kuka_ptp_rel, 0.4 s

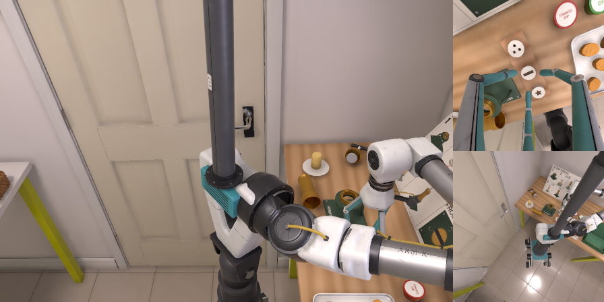R joints 126 66 -115 135 -78 85 65, 316 -210 83, 0 0 -100, -100 0 0, 58, tips 0 -35 200, 31 18 199, -31 18 199. Torso joints 326. Base. Camera -338 -556 985, 40 65 -65, 81 -58 -7

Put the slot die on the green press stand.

PTP_REL {A1 -3.72, A2 -0.76, A3 -3.94, A4 0.58, A5 -6.14, A6 -4.63, A7 1.35}
